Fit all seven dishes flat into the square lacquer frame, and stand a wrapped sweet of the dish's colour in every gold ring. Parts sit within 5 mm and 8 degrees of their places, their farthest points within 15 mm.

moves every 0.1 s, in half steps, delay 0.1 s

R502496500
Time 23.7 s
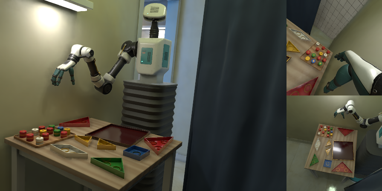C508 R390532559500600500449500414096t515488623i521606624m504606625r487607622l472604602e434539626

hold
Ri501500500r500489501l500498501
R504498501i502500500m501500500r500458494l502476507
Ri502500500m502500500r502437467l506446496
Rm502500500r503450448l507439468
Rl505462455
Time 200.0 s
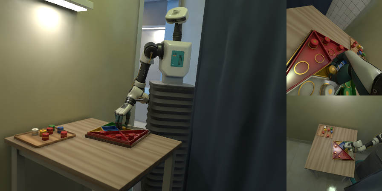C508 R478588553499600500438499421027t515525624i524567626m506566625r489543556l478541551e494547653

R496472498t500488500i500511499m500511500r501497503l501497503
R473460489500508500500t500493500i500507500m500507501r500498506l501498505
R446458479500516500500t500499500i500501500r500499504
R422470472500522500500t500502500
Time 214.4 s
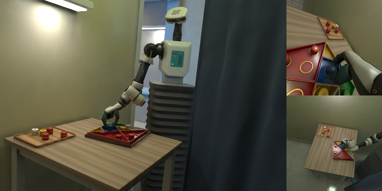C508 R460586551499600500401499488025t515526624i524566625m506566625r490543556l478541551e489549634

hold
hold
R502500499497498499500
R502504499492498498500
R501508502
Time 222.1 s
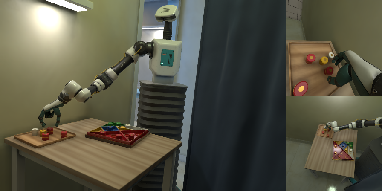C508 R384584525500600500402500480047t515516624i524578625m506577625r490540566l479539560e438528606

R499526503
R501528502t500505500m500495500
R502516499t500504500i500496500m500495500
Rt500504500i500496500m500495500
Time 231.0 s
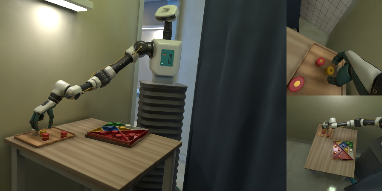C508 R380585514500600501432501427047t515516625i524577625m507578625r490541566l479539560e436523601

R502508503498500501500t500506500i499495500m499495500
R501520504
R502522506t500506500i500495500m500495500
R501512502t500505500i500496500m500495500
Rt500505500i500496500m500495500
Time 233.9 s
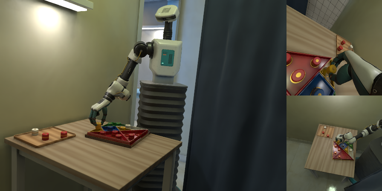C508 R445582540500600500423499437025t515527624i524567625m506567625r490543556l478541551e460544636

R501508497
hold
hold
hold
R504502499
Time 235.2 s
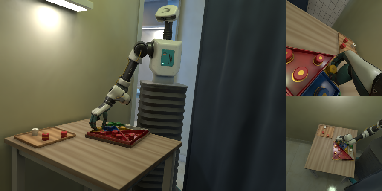C508 R446588539500600500423500436025t515527624i524567625m506567625r490543556l478541551e463545636

R500504500
hold
R500506500
R501510502
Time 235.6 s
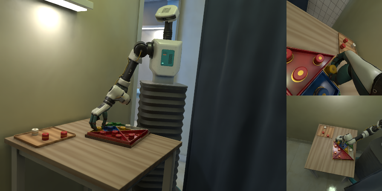C508 R445588539500600500423500436025t515527624i524567625m506567625r490543556l478541551e463545636

R501512502
hold
hold
hold
hold
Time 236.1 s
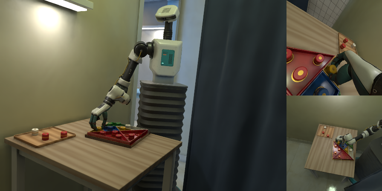C508 R445588539500600500423500436025t515527624i524567625m506567625r490543556l478541551e462545636

Rt501506499i500497499m500498499
R501510502t501500500i500499500m500499500
Rt500498500i500502500m500502500
R500506500t500495500i500504500m500504500
R500494500t500490500i500510500m500510500r500499502l500499501
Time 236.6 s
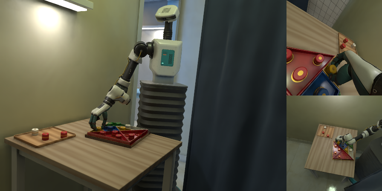C508 R445588539500600500423500436028t515526624i524569625m506568625r490543556l478541551e462545636

R495478496501500502500t500488500i500509500m500509500r500497503l500499503
R471464479i500505500m500506500r500498506l501498506
R443462459501498502500t500498500m500501500r500499504
R421472445500496500500r500500503
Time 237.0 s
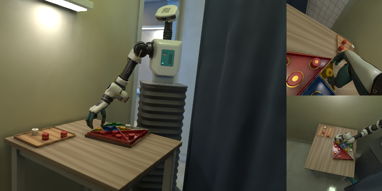C508 R441583537500600500423500436048t515515624i524578625m506578625r490540561l479539555e458543634

R411484440500494500500r500500502l500500502
R403492443500494500500r500500502l500500502
R402496448r500500502
R398496456499496503500r500500502l500500502
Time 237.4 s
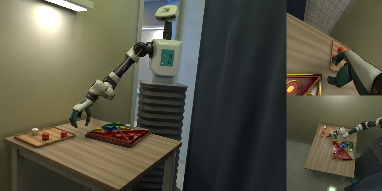C508 R419581523501600501426501433047t515516624i524578625m506577625r490540564l479539558e441532621

R395496463499494503500r500500502
R392496472498494501500
R390496480498494501500
R388496489498494501500
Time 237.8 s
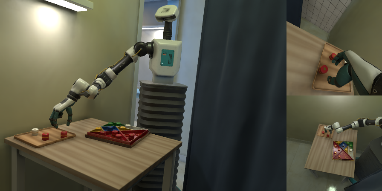C508 R399581517500600501428501431047t515516624i524578625m506577625r490540566l478539560e436527614

R390498495
R398506499501496502500
R409514501501496502500
R435520503499496503500
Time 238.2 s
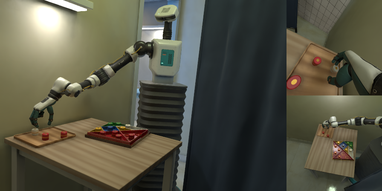C508 R376582516501600501430501428047t515516624i524578625m506577625r490540566l478539560e433521604

R462522504
R488516503
hold
hold
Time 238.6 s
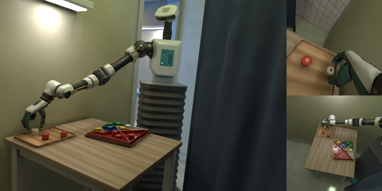C508 R368586516500600501431501427047t515516624i524578625m506577625r490540566l478539560e435519595

hold
hold
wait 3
R503494505
hold
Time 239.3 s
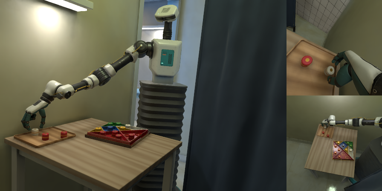C508 R368586516499600501431500427047t515516624i524578625m506577625r490540566l478539560e435520595

hold
hold
R504502502500498500500t500505500i500495500m500495500
R504510502499498498500
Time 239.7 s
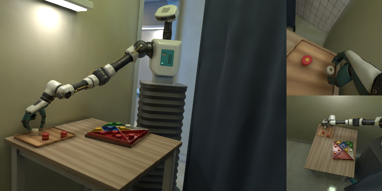C508 R368586517499600501431500427046t515516624i524577625m506577625r490540566l478539560e435520595

R507514503i500495500m500495500
R507510503t500503500i500495500m500495500
Rt500503500i500495500m500495500
R504498502t500503500i500495500m500495500
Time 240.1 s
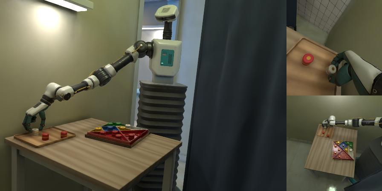C508 R368589517500600500432500427034t515521624i524570625m506570625r490540566l478539560e437520593

Rt500503500i500495500m500495500
Rt500504500i500495500m500495500
R504492502t500499500i500497500m500498500
R504488502t500504499m500499499
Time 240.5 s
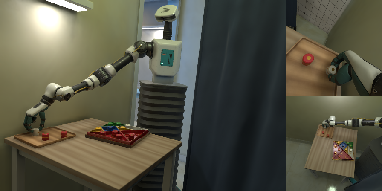C508 R368590517500600500432500427027t515523624i524566626m506565626r490540566l478539560e437520593

R502476503t501509498i499497498m500498498r500501498l501500498
R505462504t501513497i499496498m500496498r500500497
R519444499t501511498r500500497l501500497
R540434495500496500500i499494499m500495499r500500497
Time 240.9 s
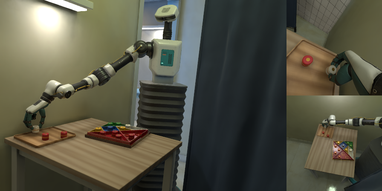C508 R368585517500600500432500427026t515525624i524566625m506565625r490540564l479539558e435519596

R571444488500494500500r500500497l501500497
R594464482500492500500r500500497
R607482480500490500500r500500497l500500498
R612490480499488498500r500501497l500500498
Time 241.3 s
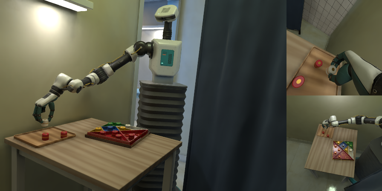C508 R384575513499600500435500424025t515525624i524565625m506565625r490540560l480539555e431519606

R614496483499488498500
R612498487502486499500r499501498l500501498
R611498492502482499500
R611496497500480500500
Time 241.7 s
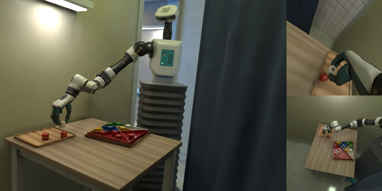C508 R407575510500600500443500418025t515525624i524565625m506565625r490541557l479540552e435526610

R610496505500476500500r500501499l500501499
R612496511499472498500
R610498520499468498500
R607498529502466499500r500502499l500501499
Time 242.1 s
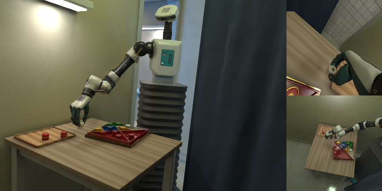C508 R433575512500600500461499408025t515525624i524565625m506565625r490542556l478541551e444534615

R601498535502464499500
R595496540500462500500
R588498544500462500500
R579498545501462497500
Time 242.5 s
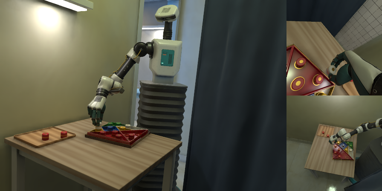C508 R453575520499600500487500401025t515525624i524565625m506565625r490544556l478542550e449539624

R573498547501462497500
R570498549502462499500
R568498550502462499500
R564498551500462500500
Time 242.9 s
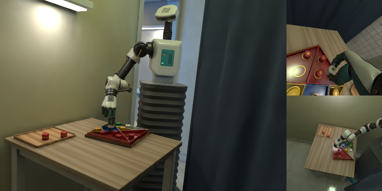C508 R466575529500600500511500401025t515525624i524565625m506565625r490544556l478542550e450539630

R560498553500462500500
R558498553502462499500
R558498553502462499500
R556498554501462497500
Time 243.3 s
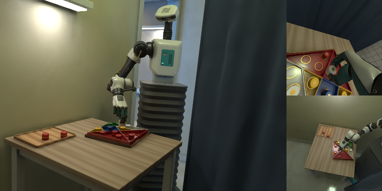C508 R478574541499600500538500408025t515525624i524565625m506565625r490544556l478542550e452539638

R554498555499462498500
R553502553500462500500
R553506553502462499500
R552512552502464499500
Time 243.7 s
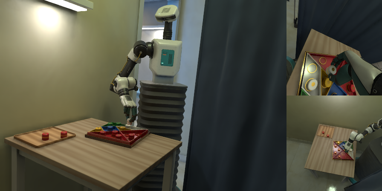C508 R489575552500600499562500422025t515525624i524565625m506565625r490544556l478542550e456540646

R546526551500466500500
R540536541500472500500
R524540525503482501500
R510536508
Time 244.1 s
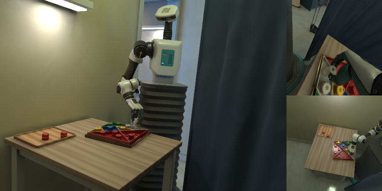C508 R498581562500600500578500438025t515525624i524565625m506565625r490544556l478542550e467542653

R503524498
hold
hold
hold
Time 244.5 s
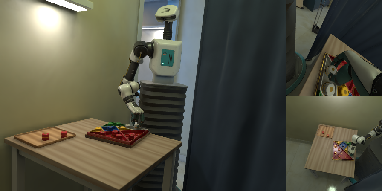C508 R498585563500600501579500439025t515525624i524565625m506565625r490544556l478542550e471543653

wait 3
R499500496
hold
hold
R503498498
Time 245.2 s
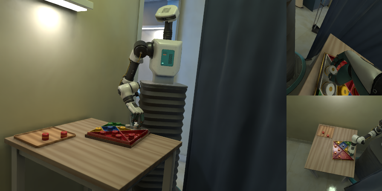C508 R498586562500600500579500439025t515525624i524565625m506565625r490544556l478542550e470543653

hold
hold
R504502495
R507506493497502499500
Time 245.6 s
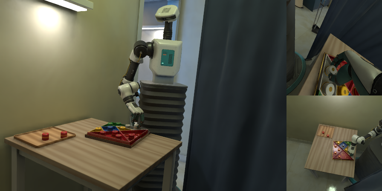C508 R498586562500600501579500439025t515525624i524565625m506565625r490544556l478542550e471544653

R507508493
R505510497
R501508497
hold
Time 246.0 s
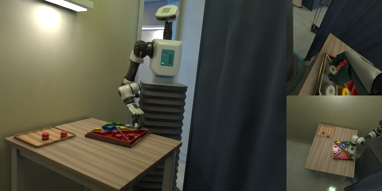C508 R498588561500600499579499438025t515525624i524565625m506565625r490544556l478542550e473544653

R502500499
hold
Rt500511498
hold
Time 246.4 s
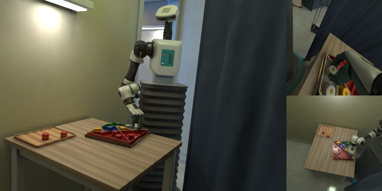C508 R498588561500600499579499438025t515524624i524565625m506564625r490544556l478542550e473544653

hold
Rt500506499i500497499m500497499
R502498499t500501500i500499500m500499500
Rt500498500i500502500m500502500
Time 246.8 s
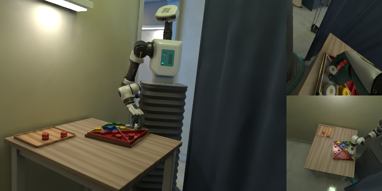C508 R498588561500600499579499438026t515524624i524565625m507564625r490544556l478542550e473544653

R502496499t500497500i500504500m500504500
R503484498t500493500i500510500m500511500r500499501l500499501
R500470493t500492500i500510500m500512500r500499502l501497503
R486462468501502502500t500496500m500508500r500498506l500499504
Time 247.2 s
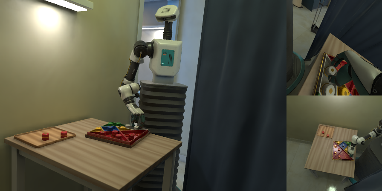C508 R498586561500600499578499438039t515519624i524572625m507572625r490543556l478541551e473544653

R471462443501504502500r500499504l501499503
R458472420500506500500r500498506l501499506
R447484411500506500500r500499505l501499504
R441492410500506500500l500500503
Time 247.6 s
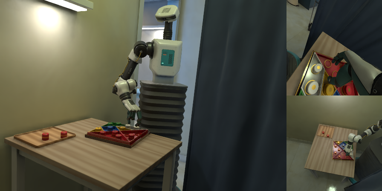C508 R490580546500600500576500435046t515516624i524577625m507577625r490540564l479539558e457542637

R436496413500506500500r500500502l500500501
R432498421500506500500l500500501
R423496426500508500500
R417496435500508500500
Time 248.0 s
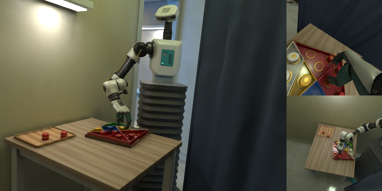C508 R477580531500600500574500432046t515516624i524577625m507577625r490540566l479539559e449538625

R411498444498506501500
R405498453498506501500
R401496461498506501500
R399496472500506500500
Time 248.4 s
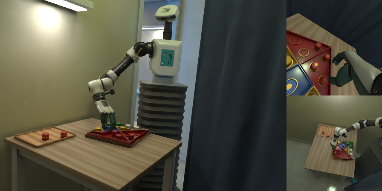C508 R457580520500600500570500429046t515516624i524577625m507577625r490540566l479539559e439530615

R397498480501506502500
R395496484499506503500
R396496489498506501500
R395498494500506500500
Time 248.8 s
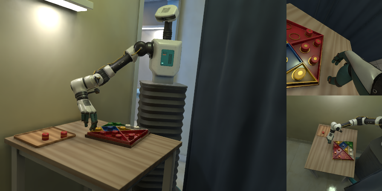C508 R435579515500600500567500426046t515516624i524577625m507577625r490540566l479539559e432522609

R395502499501506502500
R402508499
R413514501501504502500
R441518502500504500500
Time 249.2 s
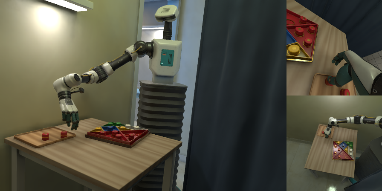C508 R413581514500600501565501424046t515516624i524577625m507577625r490540566l479539559e430517602

R465518502
R487510502
hold
R502496503
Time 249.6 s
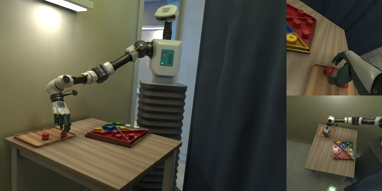C508 R406585514500600501564500423046t515516624i524577625m507577625r490540566l479539559e433516593

hold
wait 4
R504494507
hold
hold
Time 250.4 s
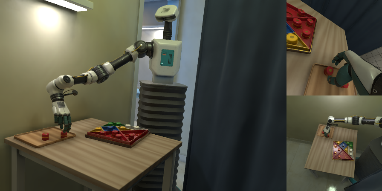C508 R406585515500600501564501423046t515516624i524577625m507577625r490540566l479539559e433516594

hold
R503510505t500505500i500495500m500496500
R503524505498500501500
R505524504t500505500i500495500m500496500
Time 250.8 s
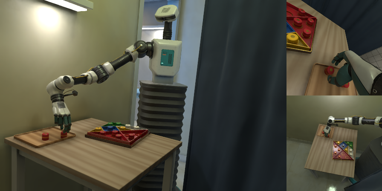C508 R406586515500600501563501423042t515518624i524575625m507575625r490540566l479539559e433516594

R504512502t500504500i500495500m500496500
R504504502500500500500t500504500i500495500m500496500
Rt500504500i500495500m500496500
Rt500504500i500495500m500496500
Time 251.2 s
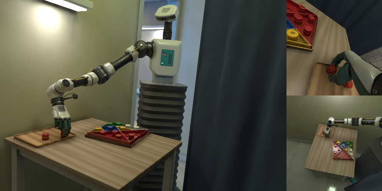C508 R406590515500600500563500423031t515523624i524568625m507570625r490540566l479539559e435517592

Rt500504500i500495500m500496500
R502494503t500499500i500499500m500496500
R502490503t500502499i499498499m499500500
R502478503t501508498i499496499m500499499
